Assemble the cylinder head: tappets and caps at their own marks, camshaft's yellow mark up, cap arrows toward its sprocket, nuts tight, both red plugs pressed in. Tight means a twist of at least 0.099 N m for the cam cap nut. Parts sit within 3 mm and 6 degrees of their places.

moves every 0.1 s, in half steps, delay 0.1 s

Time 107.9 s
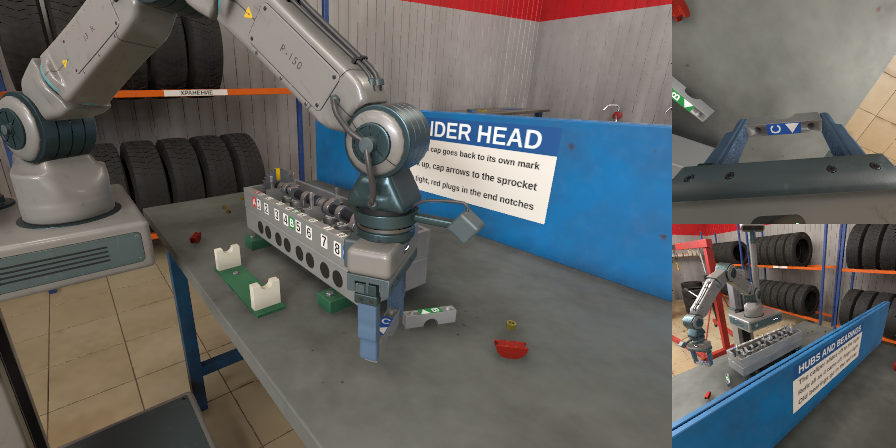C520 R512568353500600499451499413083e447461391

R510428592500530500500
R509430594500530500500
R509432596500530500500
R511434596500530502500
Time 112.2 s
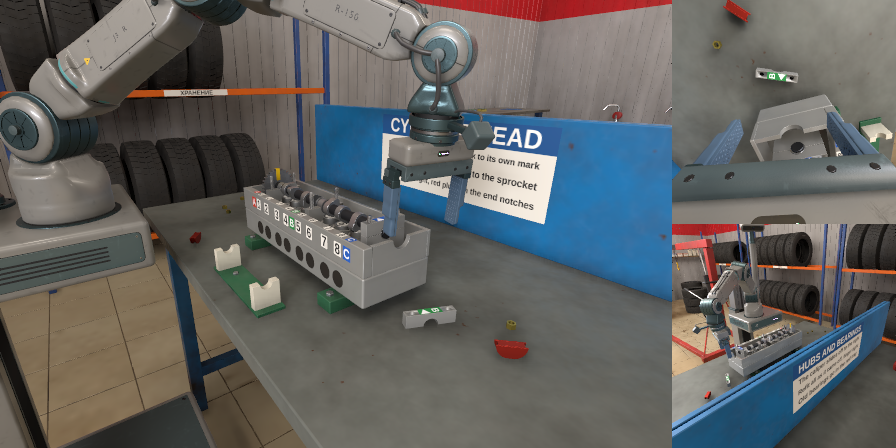C520 R530554381495599513407500463100e455468405

R515596485514524503500
R508592491514524503500
R505578497510518502500
R502556500
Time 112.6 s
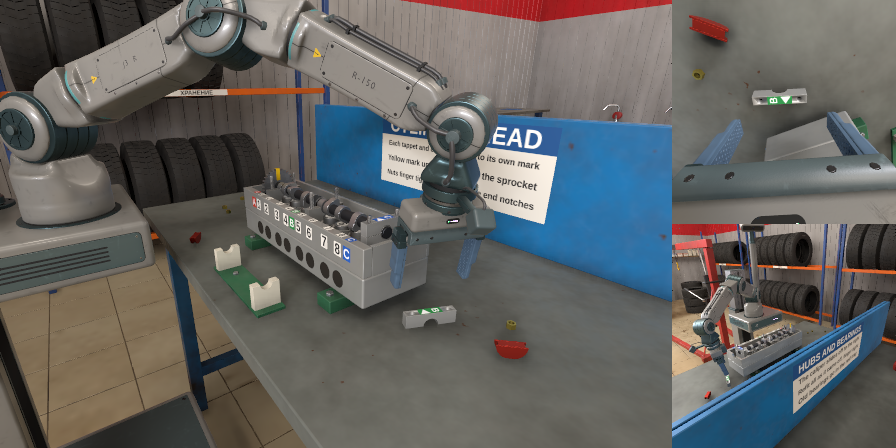C520 R532573379495597522402500478100e460482398

R500532502
hold
hold
hold
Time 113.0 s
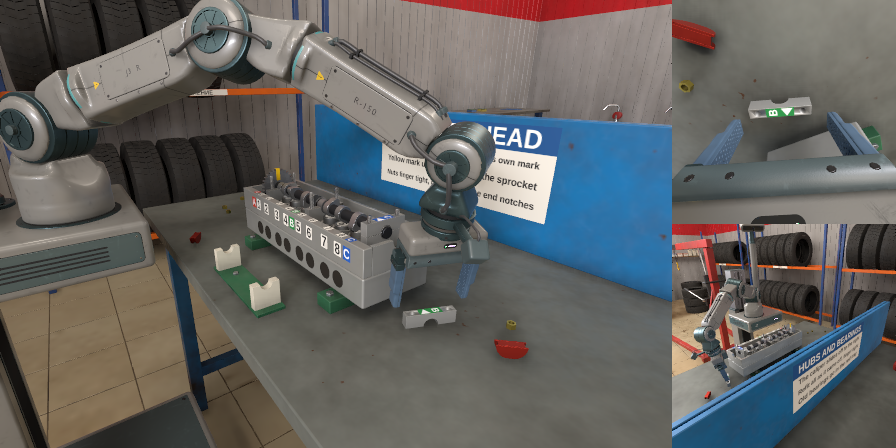C520 R532577379495597523402500479100e461485398

hold
R504508501502502500500
R508520502
R506534501
R504538501
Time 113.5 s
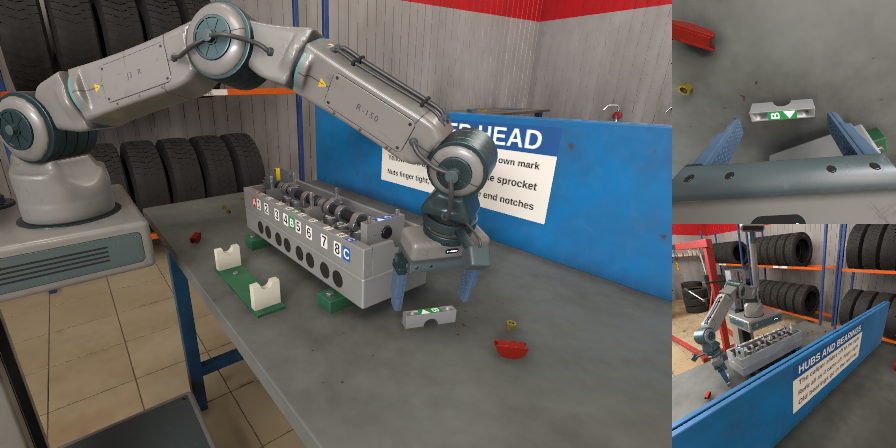C520 R533581379495597523402500480100e462488397

R500534500
R500524500
R500512502
hold
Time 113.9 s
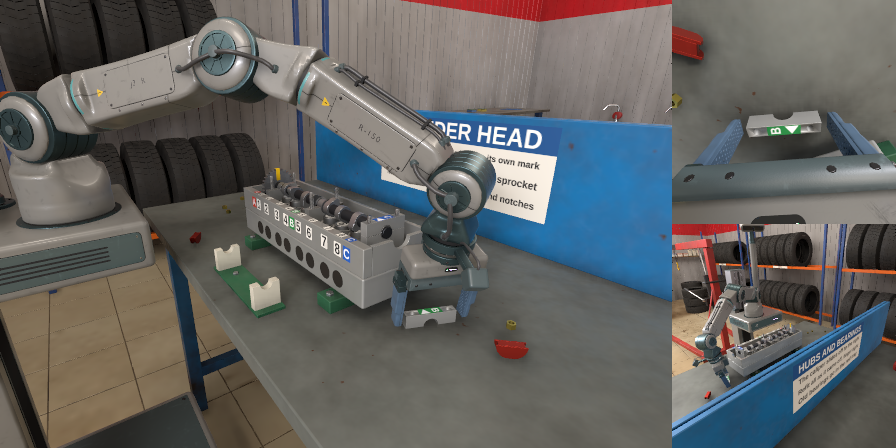C520 R533587380495597523402500480100e463492397

R500500500
R500500500500500500460
R500500500500500500460
R500500500500500500460
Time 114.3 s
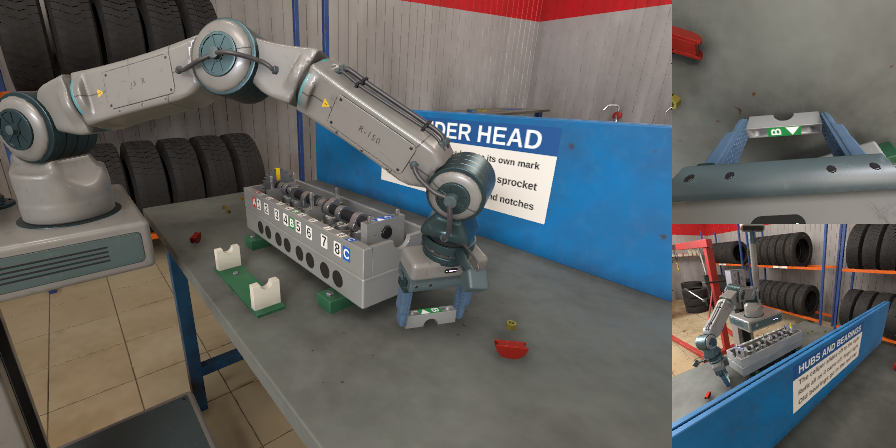C520 R533587380495597523402500480083e463492397

R500500500500500500490
R500500500500500500490
R500500500500500500490
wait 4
R500482500
R500462500
R498436502500498500500
R495418503500496500500
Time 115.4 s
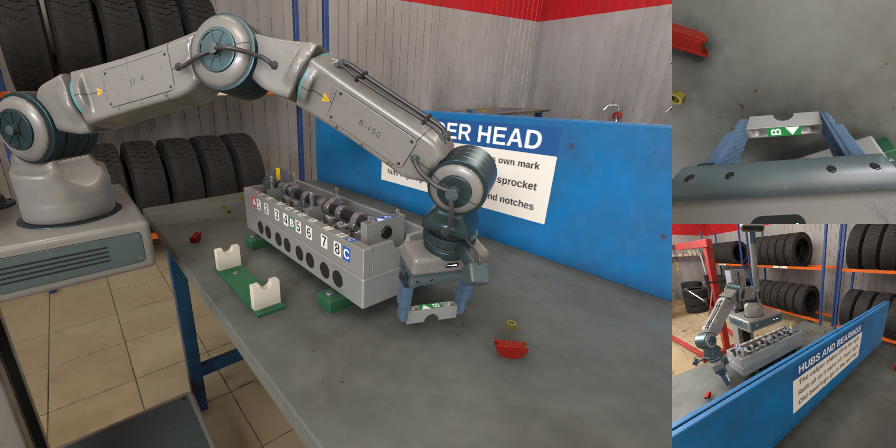C520 R534582380495597523402500480083e462487398

R494402507500492500500
R489396512502488500500
R484396519502486500500
R478400526500486502500
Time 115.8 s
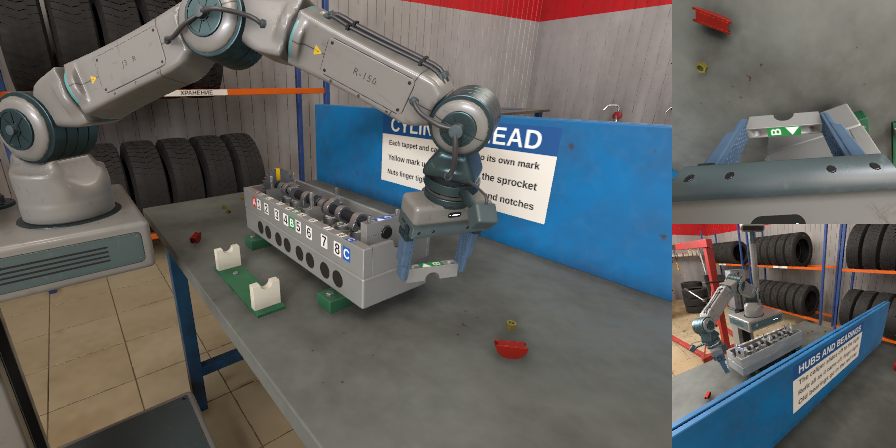C520 R532562381494597524404501473083e458475400

R469408541500488502500
R461418553500488502500
R450434565500486500500
R444450576500486500500
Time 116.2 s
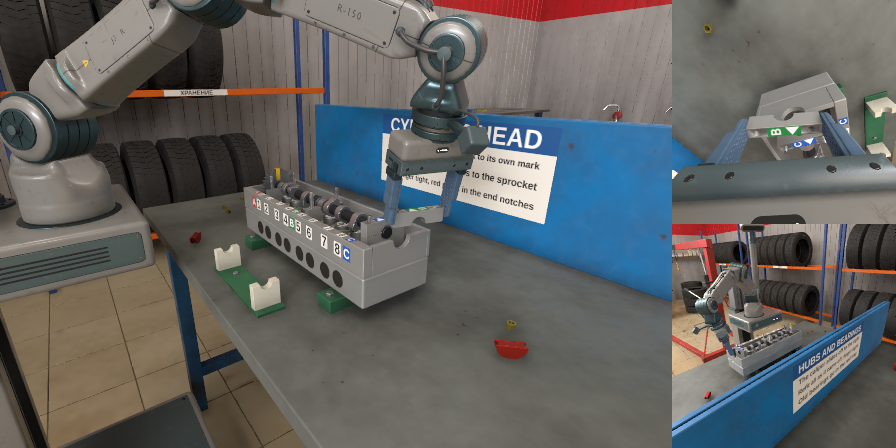C520 R524542392491597522407500463083e450459407

R439468581500486502500
R436480583500486502500
R436490585502486502500
R435494587502486502500
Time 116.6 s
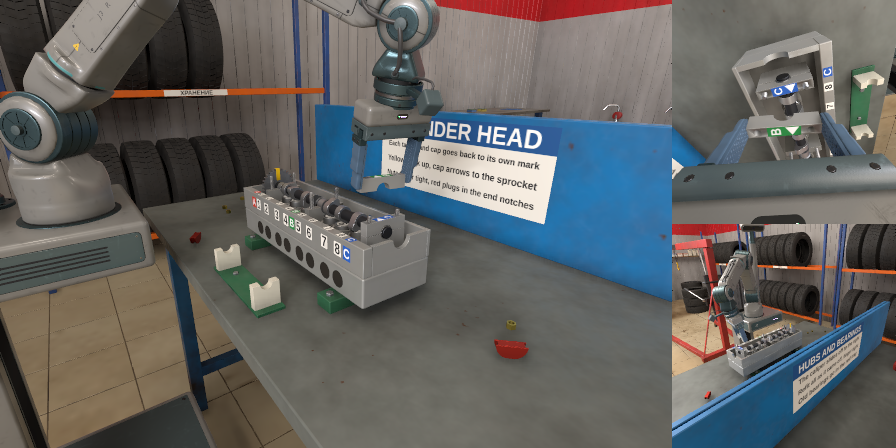C520 R512537407489597521411500455083e439445417

R436500585500486502500
R438504585500488500500
R439510581500488500500
R444512574500490500500
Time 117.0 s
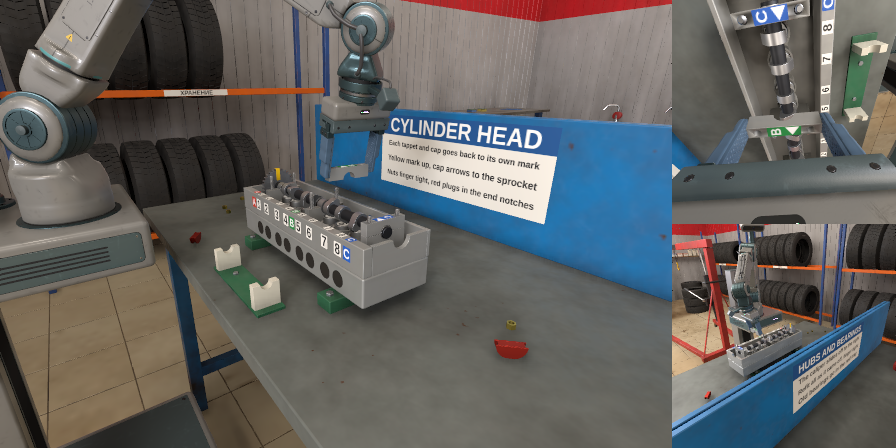C520 R499538425487597521415499447083e429437424

R460516555
R477516532
R489510512
R497504504
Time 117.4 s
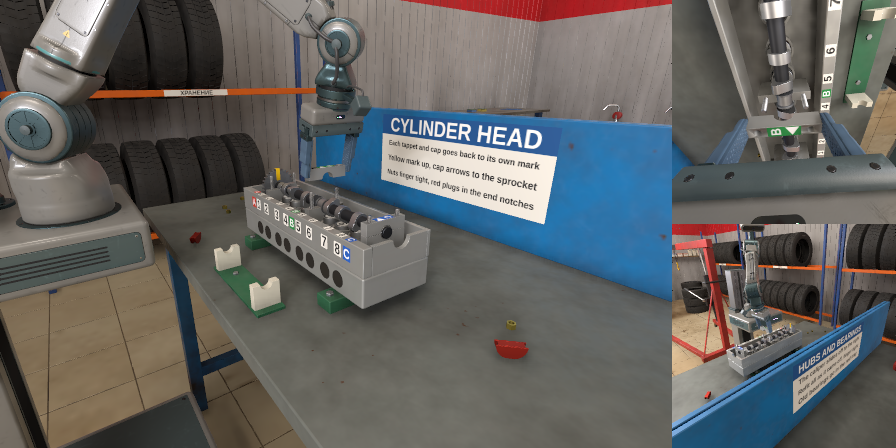C520 R492541435486597520417499444083e426435427

hold
hold
hold
hold
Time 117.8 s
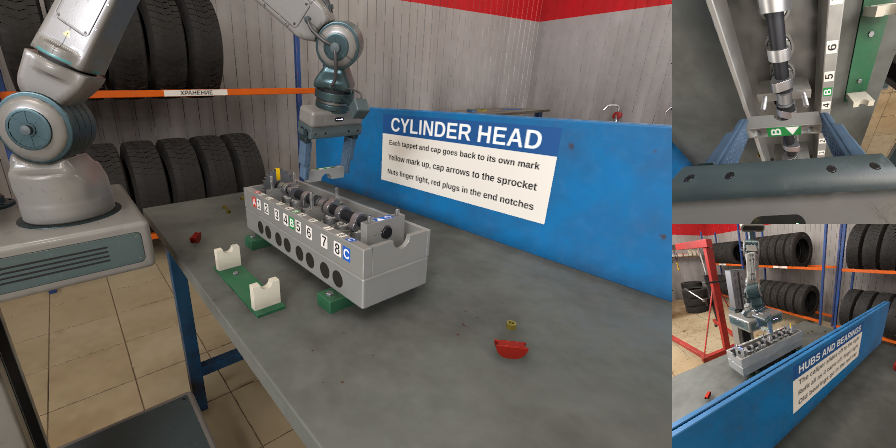C520 R491541435486597520417499444083e426435427

R498510500500498500500
R496522499
R496528499500498502500
R498526500
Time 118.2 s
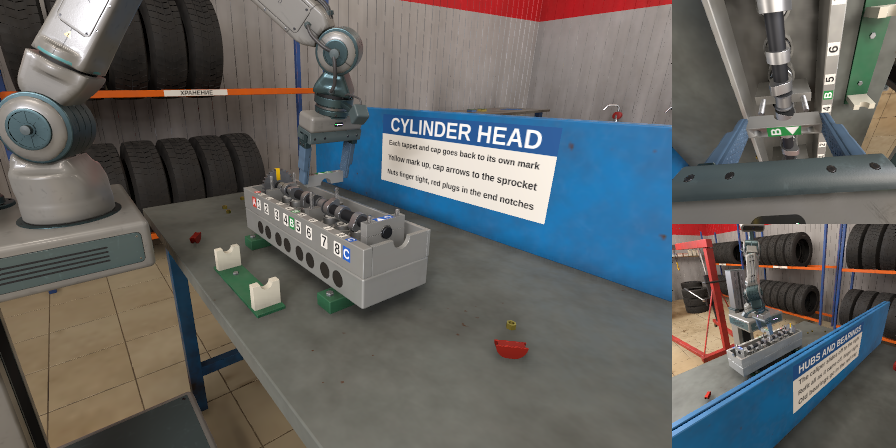C520 R491545435485597520418499443083e428436427

R500526500
R500526500
R500526500
R500524500
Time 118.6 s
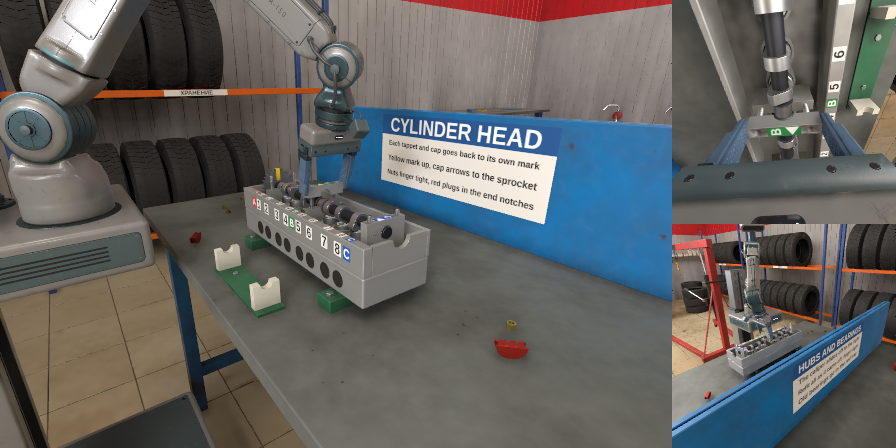C520 R491550435485597519418498443083e431439427

R500524500
R500520500
R500512500
hold
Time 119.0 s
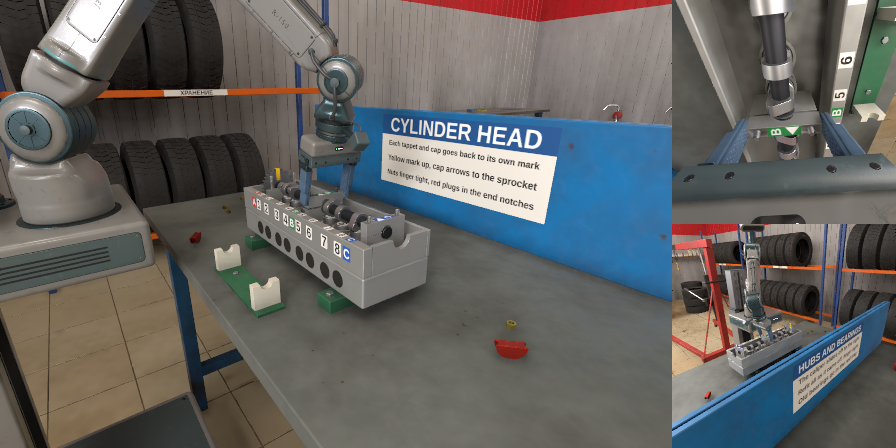C520 R491554435485597519418498443083e433440427

hold
R500500500500500500513
hold
hold
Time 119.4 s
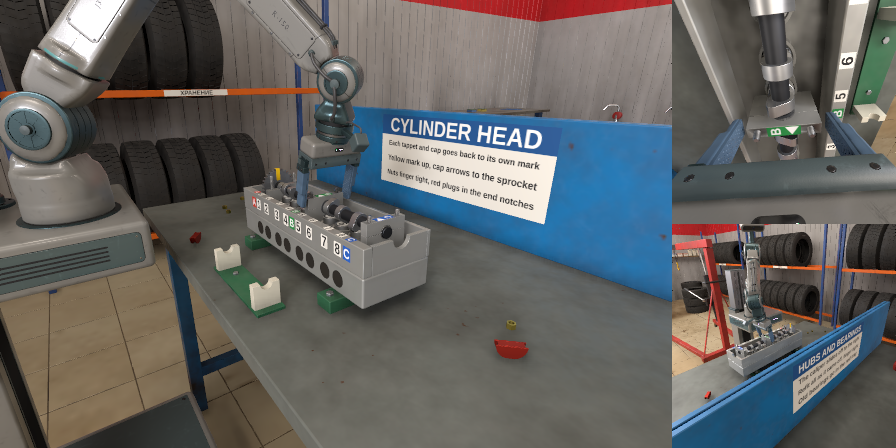C520 R491554435485597519418499443096e433440427

hold
R500496500
R500482502
R499464506
R493442525
R486430546500498498500
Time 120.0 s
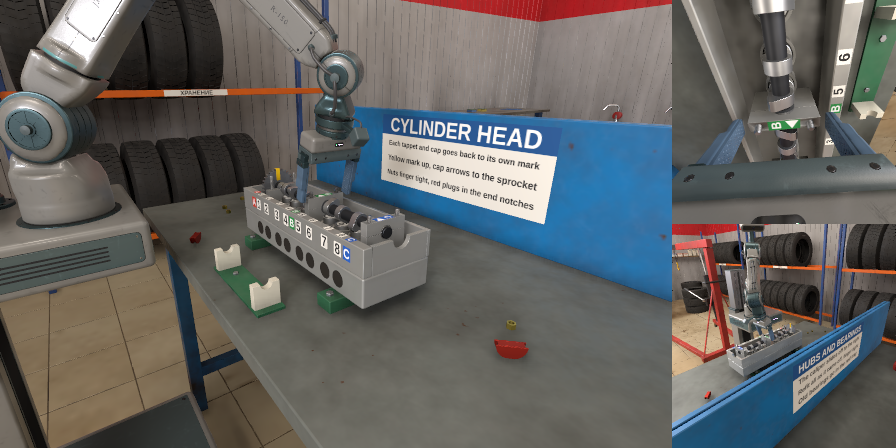C520 R491549436485597520418499443096e429437428

R481436572498494498500
R477454591496492497500
R477472603496490497500
R474484607496490497500
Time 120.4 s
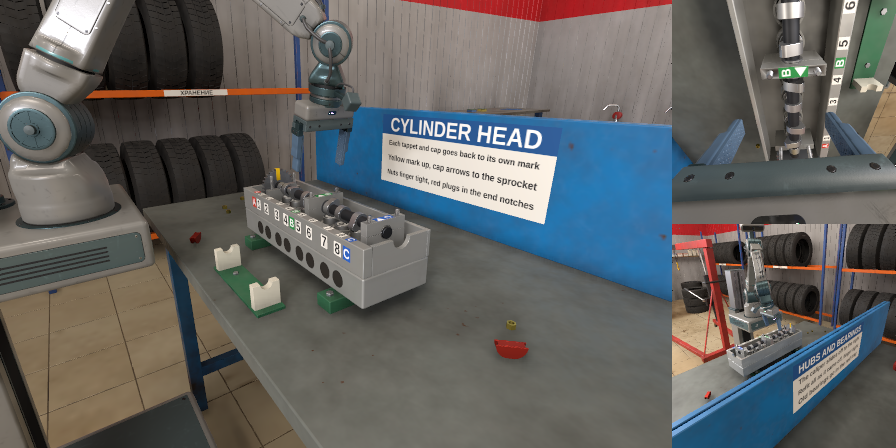C520 R486537455486598517421499439096e421433434

R474494607495488497500
R474500607495488497500
R474506607497488495500
R474510607497490495500
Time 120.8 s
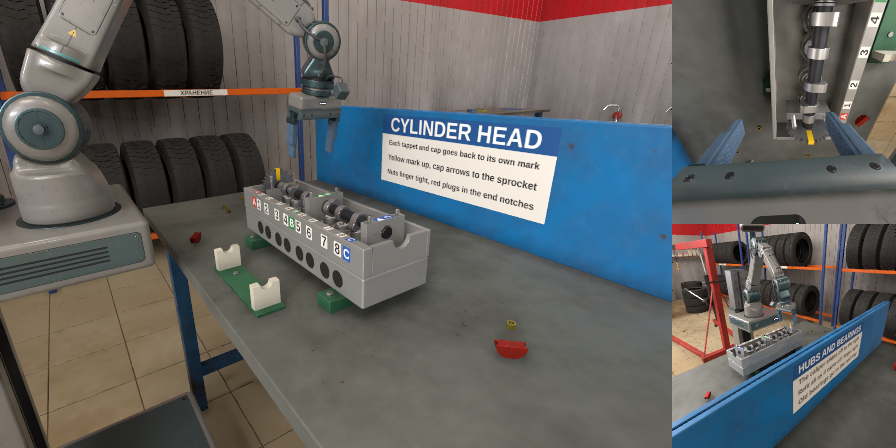C520 R481537474487598512426499433096e418433442

R474516607497490495500
R474520607497488495504
R476522605497488495500
R475524603497488495500
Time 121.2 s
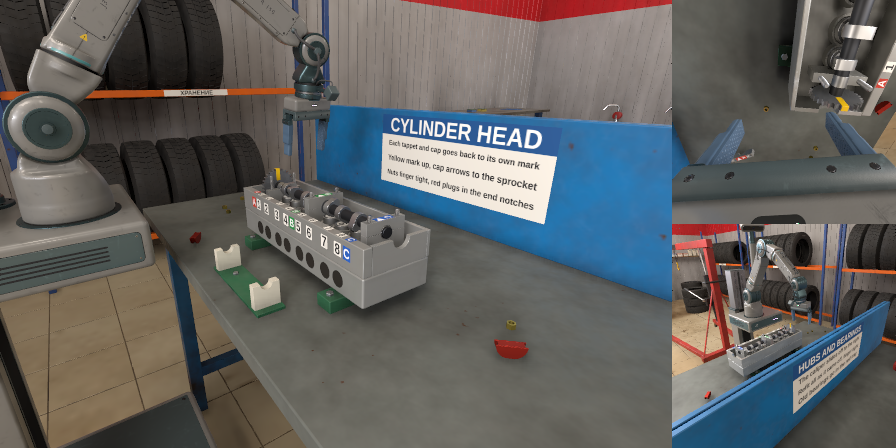C520 R476540496490599509431499428100e418437453

R475528605497490495500
R475530605497490495500
R477532603497488495500
R477534602497488495500
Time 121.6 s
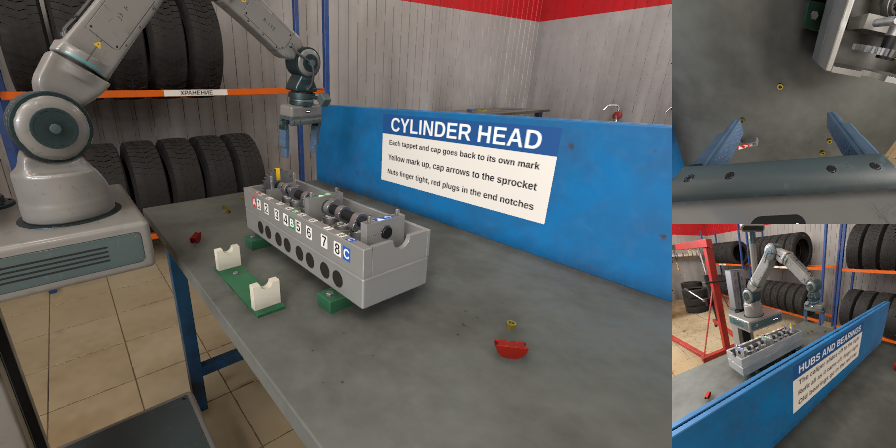C520 R471546518492600505437499422100e419444466

R476538599499488496500e506548558
R476542599499490496500e506552560
R478544598497490495500e501560564
R478548598497488493500
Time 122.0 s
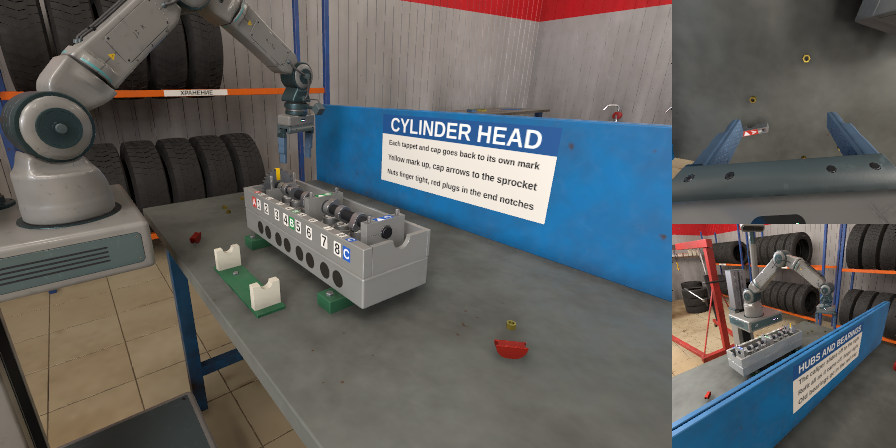C520 R466554539495600503444499417100e419455480

R478554596499488494500
R480558590499490496500
R482566580499492496500
R484570566499494496500
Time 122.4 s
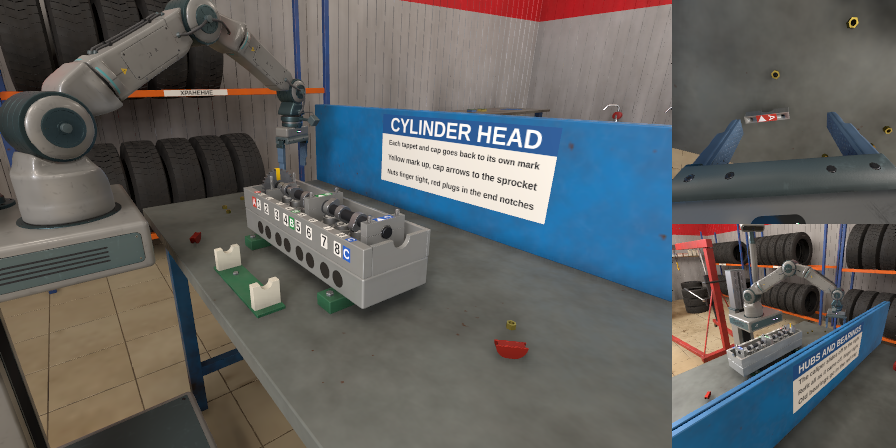C520 R462566558498600500450499413100e418472493

R489558543
R496542522
R499522506
hold
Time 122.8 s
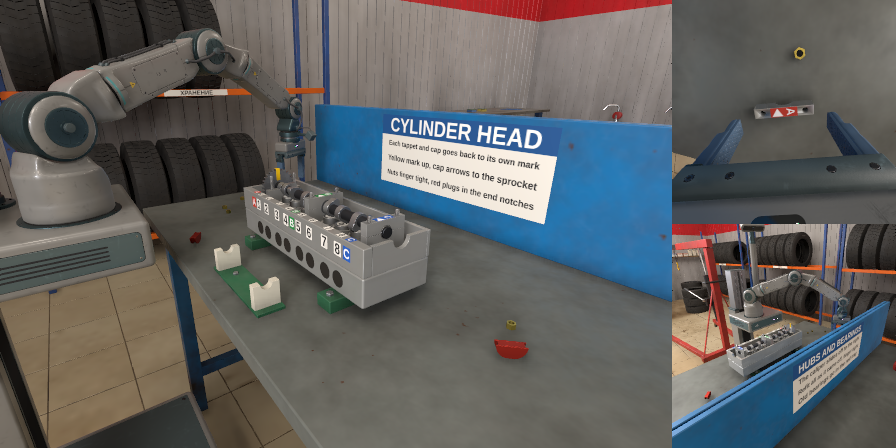C520 R460577566500600500452499412100e418482498

hold
hold
hold
hold
R502510498500498500500
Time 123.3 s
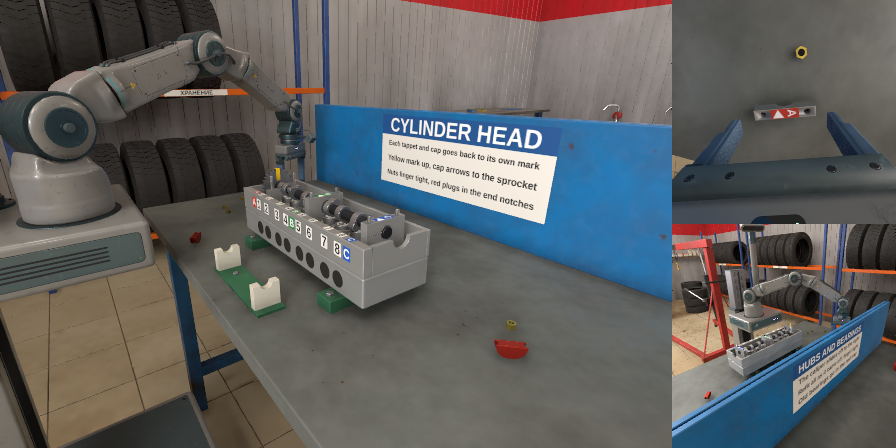C520 R460577566500600500452500412100e418481498

R503520496
R501534496500498500500
R500538500
R500534500
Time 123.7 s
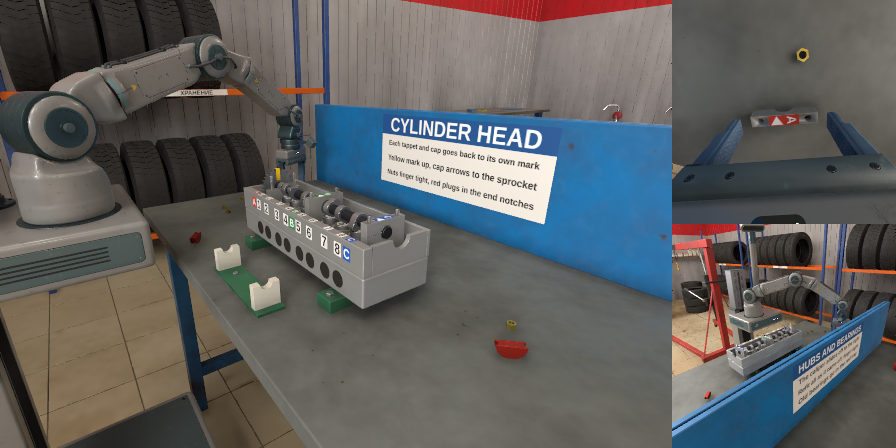C520 R460584566500600500453500412100e419485499

R500524500
R500512500
hold
hold
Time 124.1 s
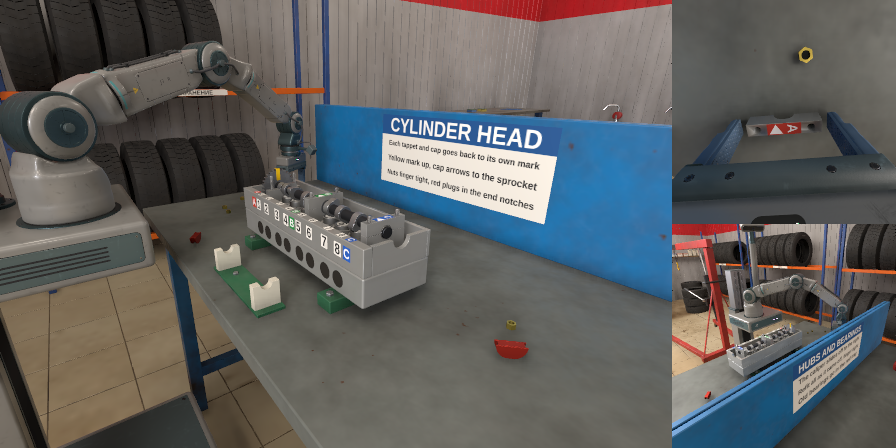C520 R460587566500600500453500412100e419487499

R500500498500500500460
R500500498500500500460
R500500500500500500460
R500498500500500500490
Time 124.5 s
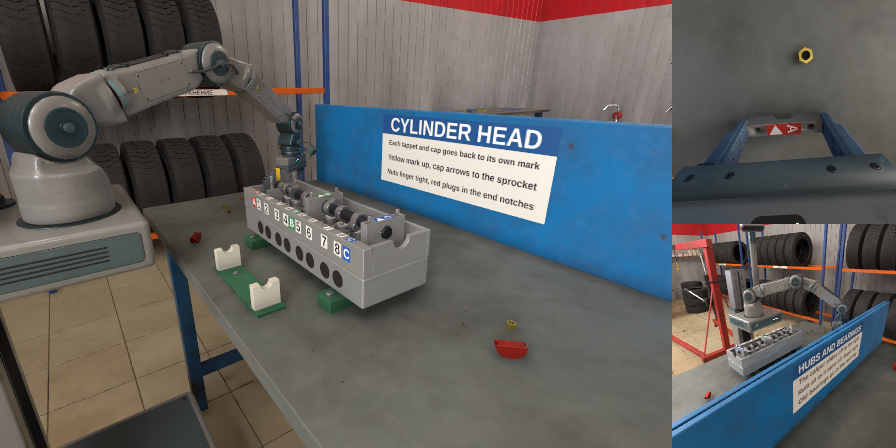C520 R460587566500600500453500412083e419487499

R500498500500500500490
R500498500500500500490
R500500500
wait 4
R501484494
R502466482500498500500
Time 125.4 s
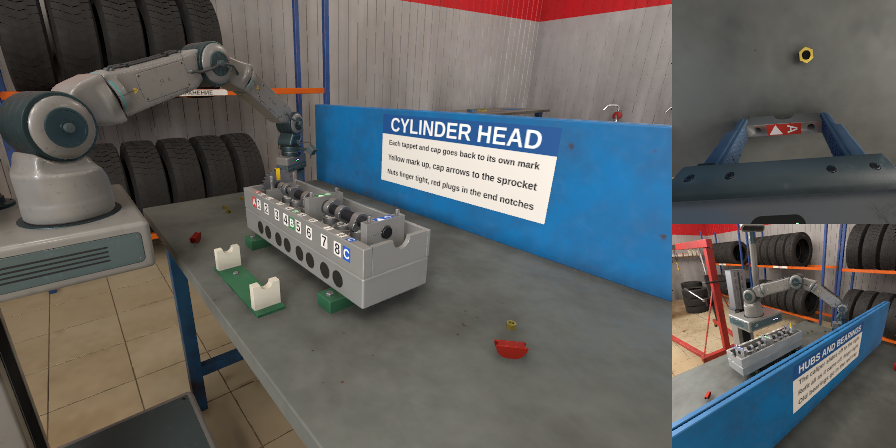C520 R460587566500600500453500412083e419486499

R502446460500488500500
R503438435500472500500
R506434420500446500500
R506434409500424500500
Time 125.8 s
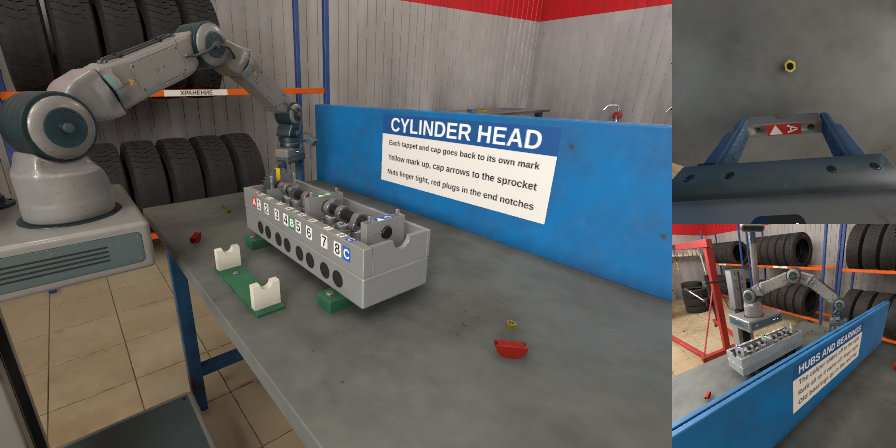C520 R461576556500600500466500406083e420469490

R507436405498412500500
R505440403498408500500
R505442403498406500500
R505444403498406500500
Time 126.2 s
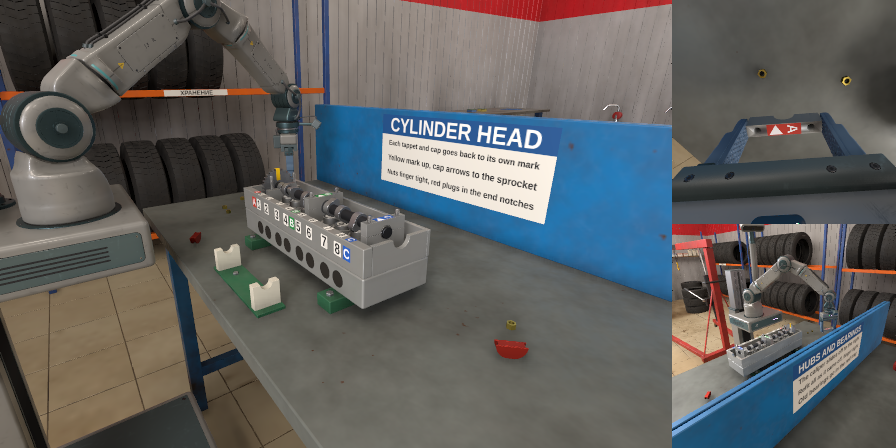C520 R462563536500600500528500404083e423452473

R506446401498408500500
R506448401498408500500e507448404
R508448400498406500500e503452405
R509450398498406500500
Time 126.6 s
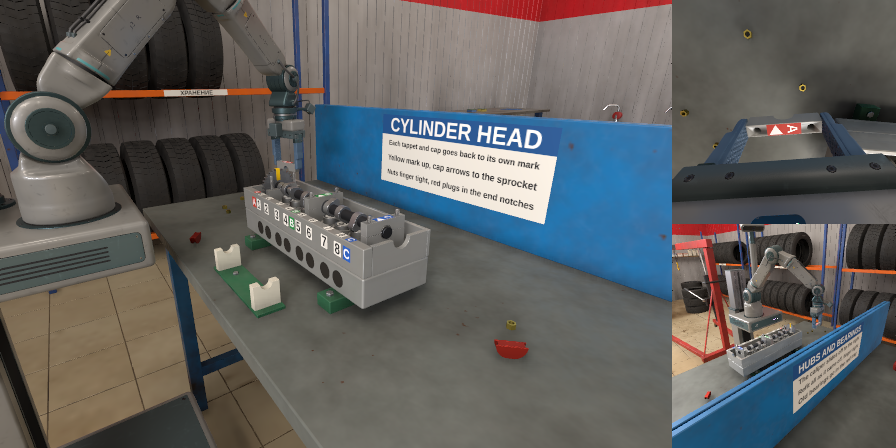C520 R463552516500600500582500443083e423440453

R507452397498408500500
R507456397498410500500
R507460395498408500500
R507466395498410502500
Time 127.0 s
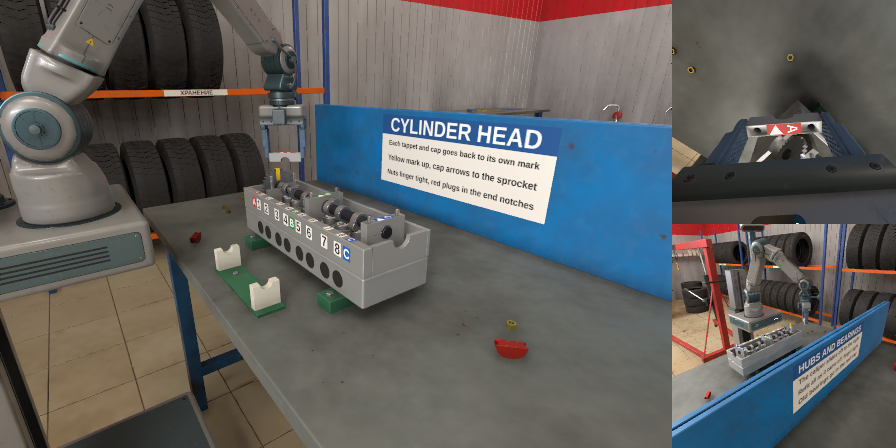C520 R464542495500600500600500505083e419432436

R506476399498422502500
R505490407498436500500
R503508433500460500500
R503520464500482500500
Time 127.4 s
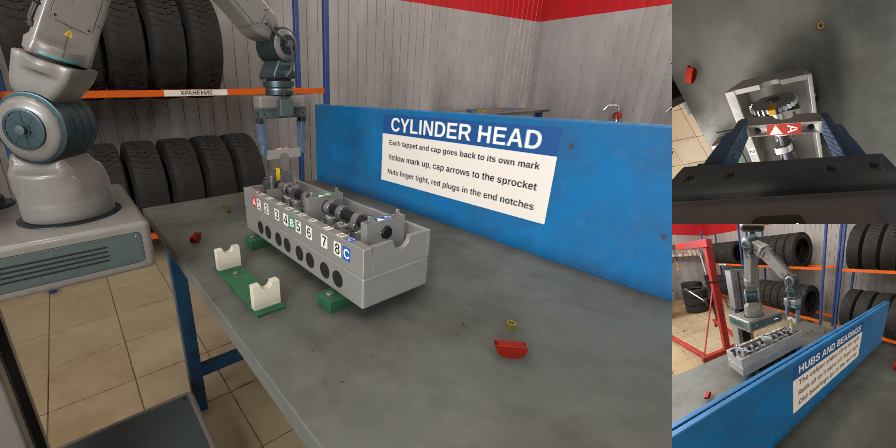C520 R465539473500600500583500556083e413428425

R503518486
hold
hold
hold
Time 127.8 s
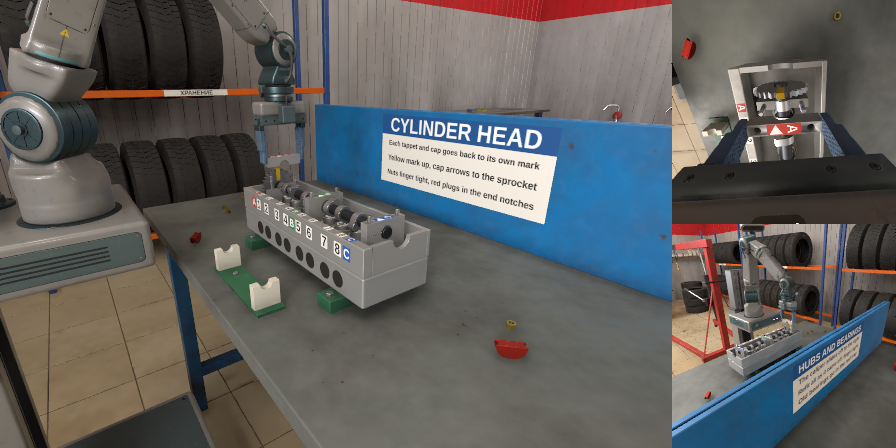C520 R466541472500600500582500558083e414428424

R498512500
R496522499
R498528500
R500528500
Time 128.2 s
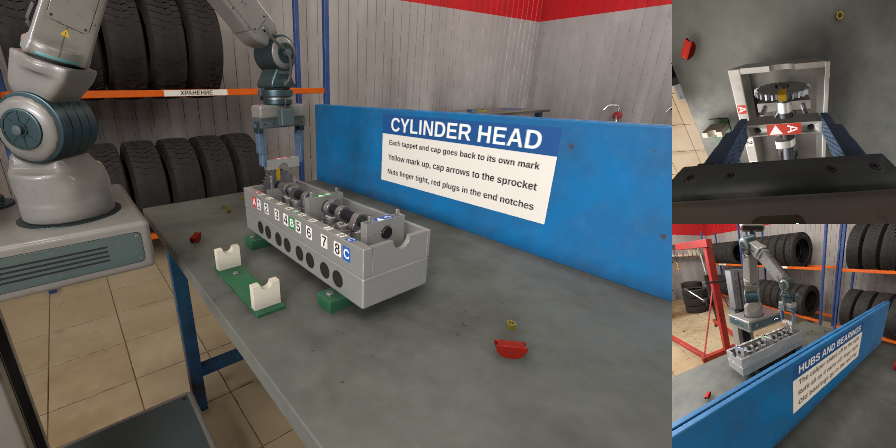C520 R465544472500600500582500558083e416429425

R500528500
R500526500
R500524500
R500524500
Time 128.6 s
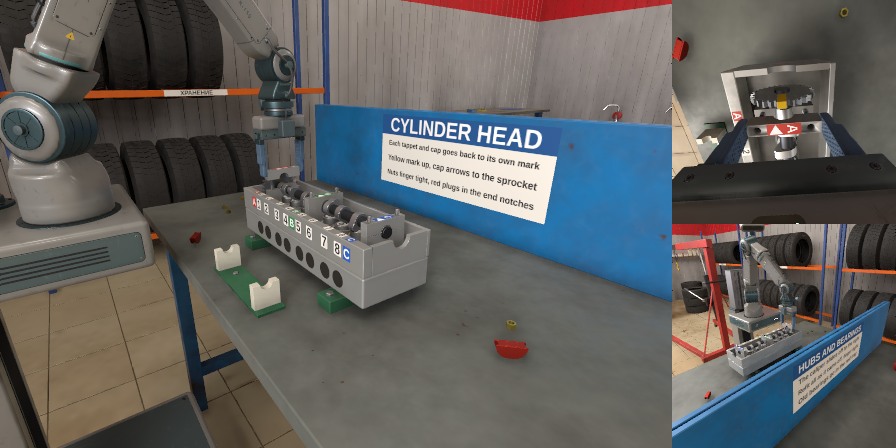C520 R465550471500600500582500558083e420431426

R500524500
R500522500
hold
R500504500
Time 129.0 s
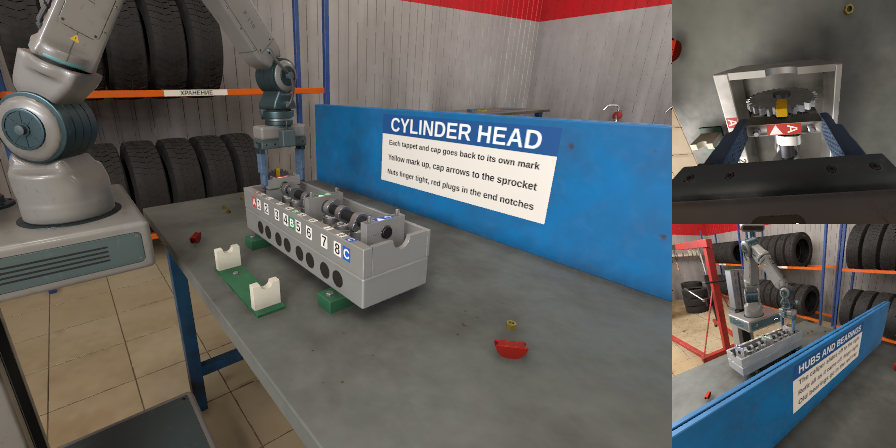C520 R465555471500600500582500558083e423433427

R500500500500500498500
hold
hold
hold
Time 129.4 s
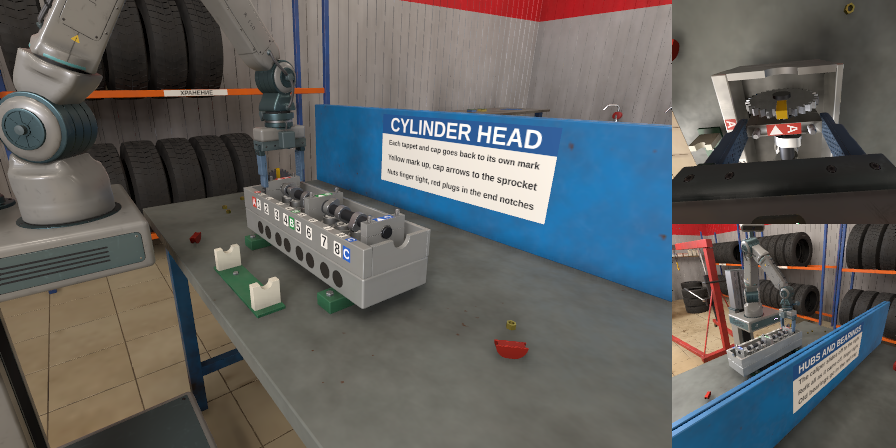C520 R465554472500600500582500558083e422433427

hold
R500502500500500500513
hold
hold
hold
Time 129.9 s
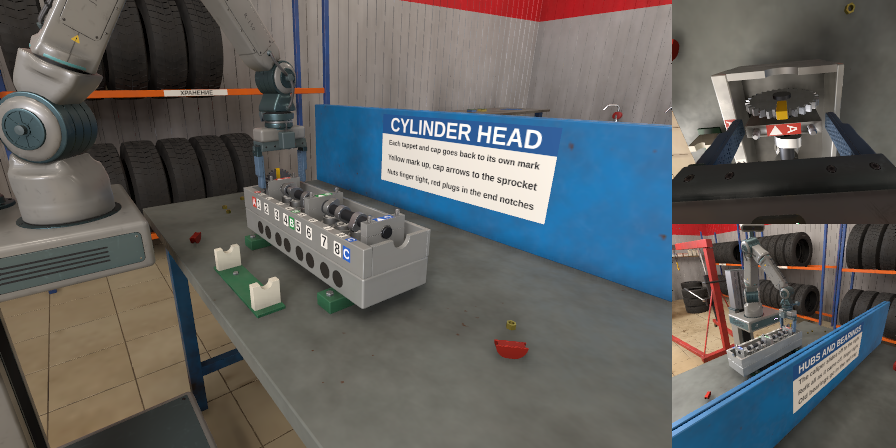C520 R465555472500600500582500558096e423433427

R500490500
R500474500
R498452502
R495432505
R481436521
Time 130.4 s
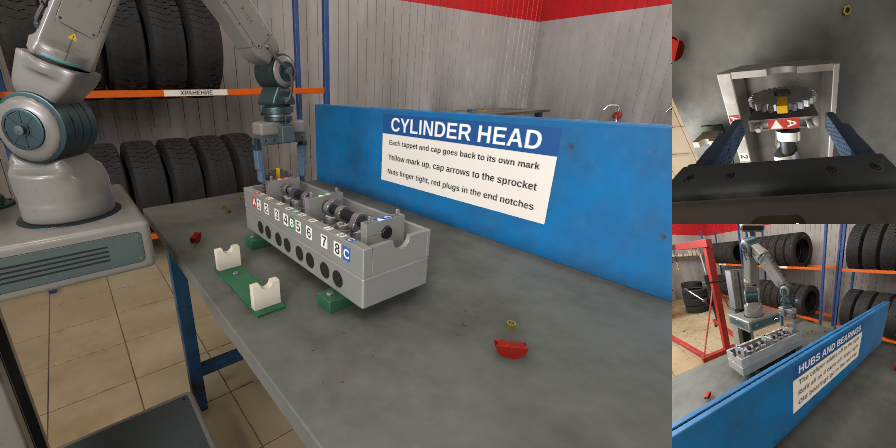C520 R465548472500600500582500558096e417430425

R463458541
R447490561
R437516571500502500500
R432536574
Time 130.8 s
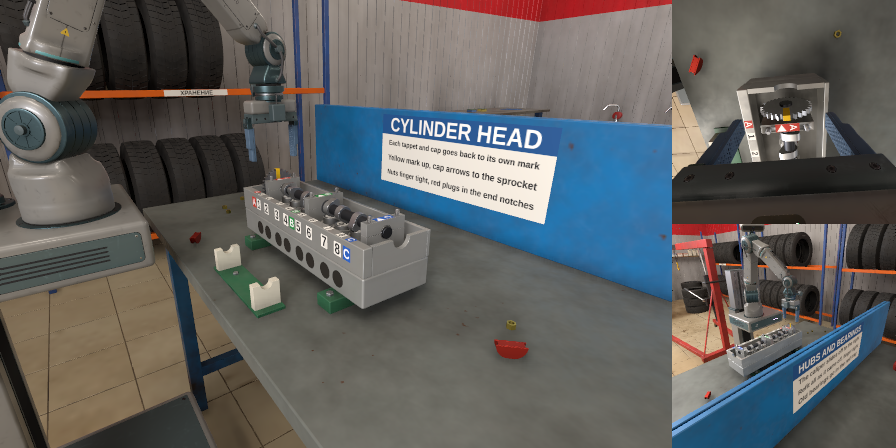C520 R457541481501600500582500557096e412428430

R433546576502504500500
R436552575
R437554571
R435554570500502502460
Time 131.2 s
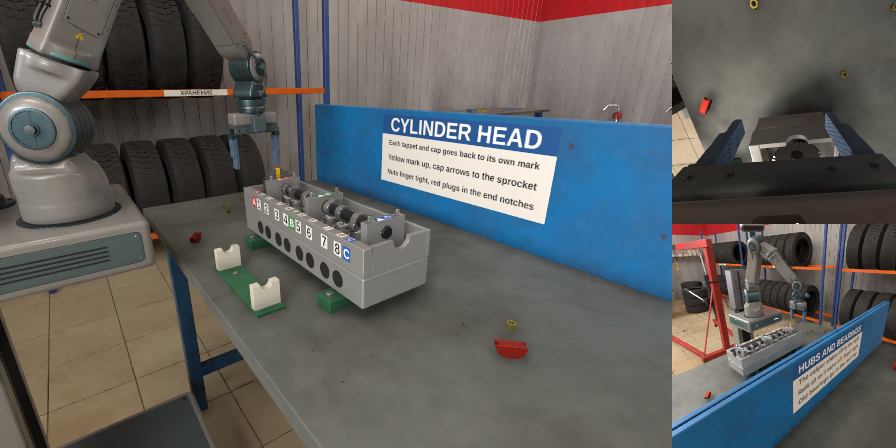C520 R443551496501600500583500556096e416431441

R437556569500504502460
R439556571502504500460e516534571
R437558569502502500476
R437556569
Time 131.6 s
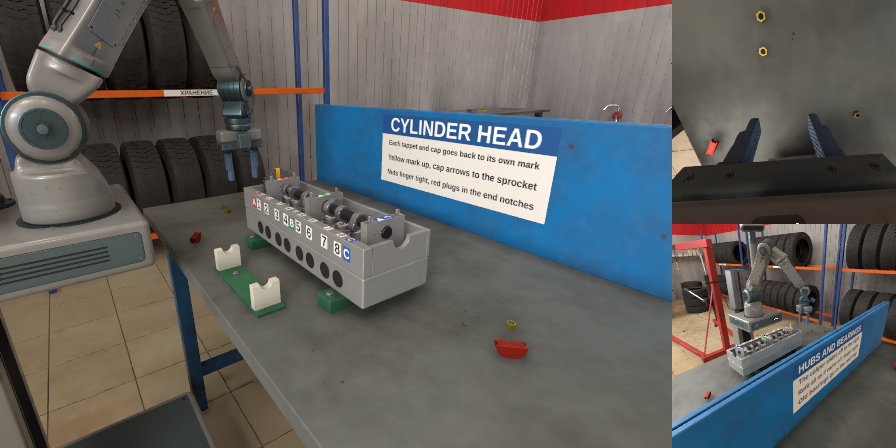C520 R430563511500600500584500554033e419439456

R437556569500502500500
R437554569
R439552567500502500500
R452544556
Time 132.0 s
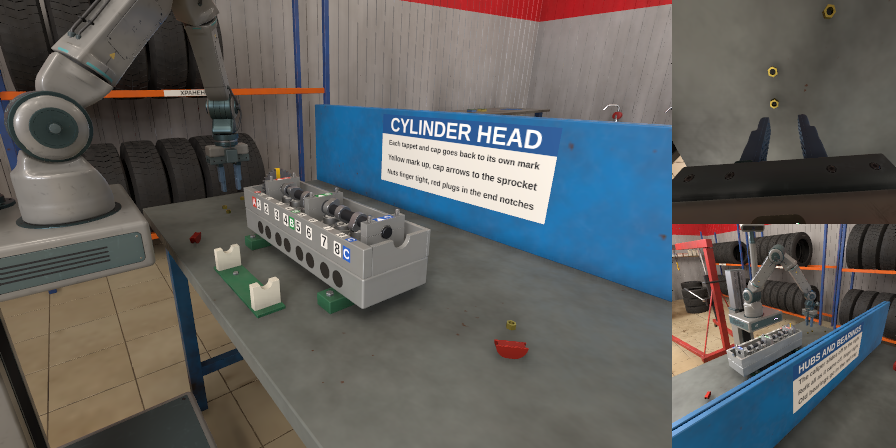C520 R417574525500600499585500553032e416447473

R466532536502502500500
R484520519
hold
hold
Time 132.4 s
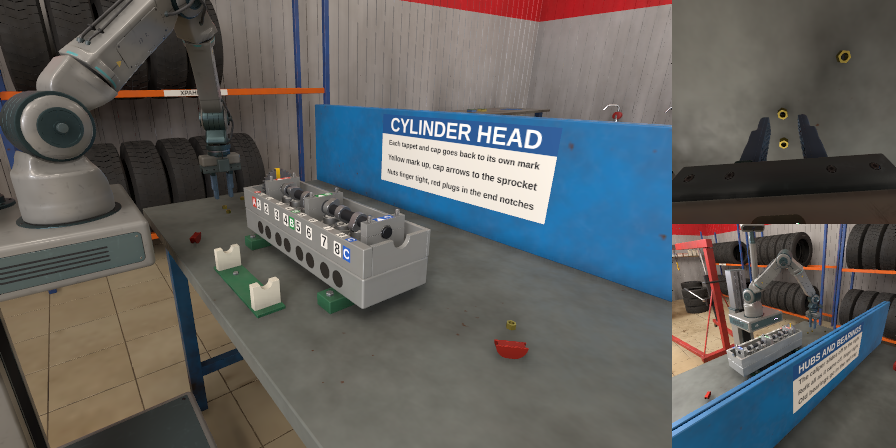C520 R411581532500600500586500552032e415452479

hold
hold
hold
R498504498500496500500
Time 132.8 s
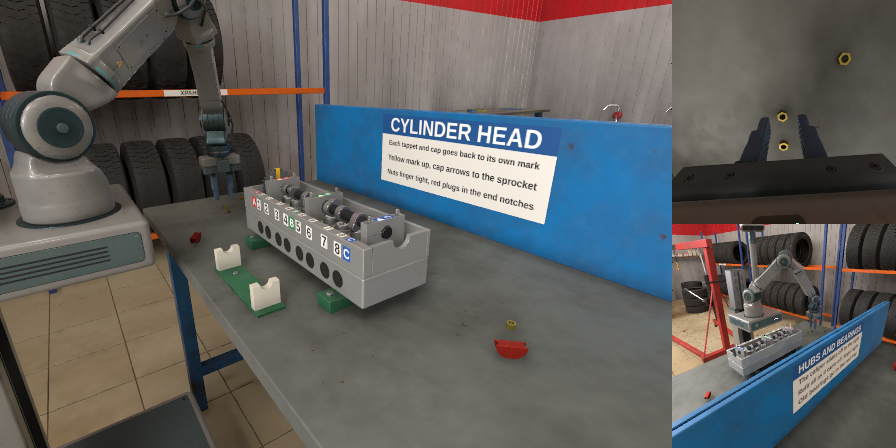C520 R411581532500600500586500552032e415451479

R499510496500494500500
R499524496500492500500
R499534496500494500500
R499532496
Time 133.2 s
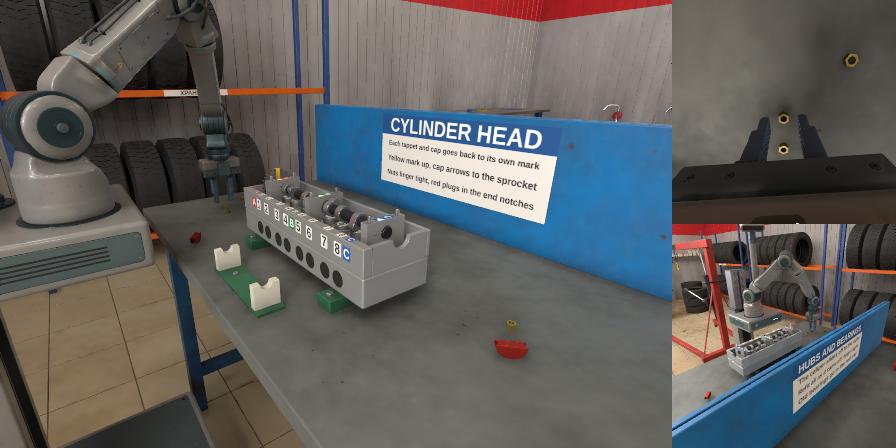C520 R410585531500600500583500556032e415454481

R500522498
R500512500
hold
hold
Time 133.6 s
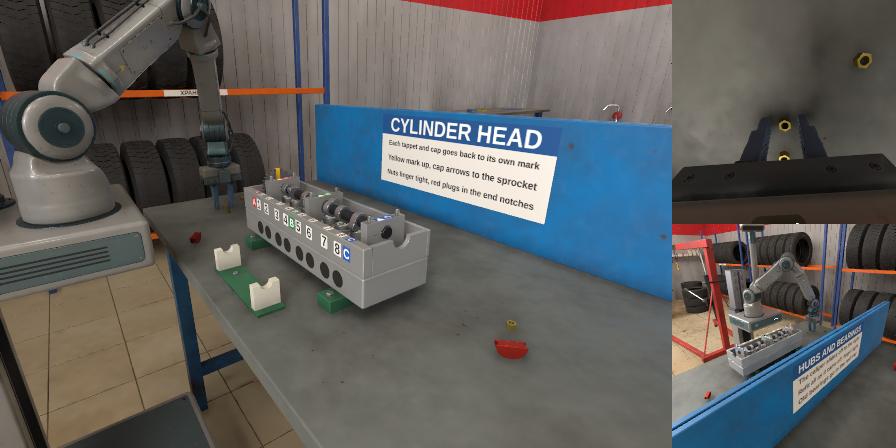C520 R410588531500600500583500556032e416456483

R500498500500498498468
hold
R500500500500500500500
hold
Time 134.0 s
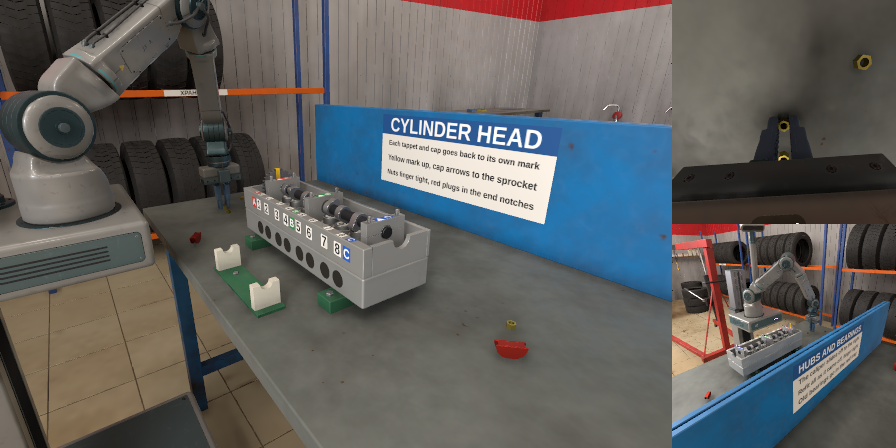C520 R410588531501600500582499557012e415456483

hold
hold
R503484495
R509466487
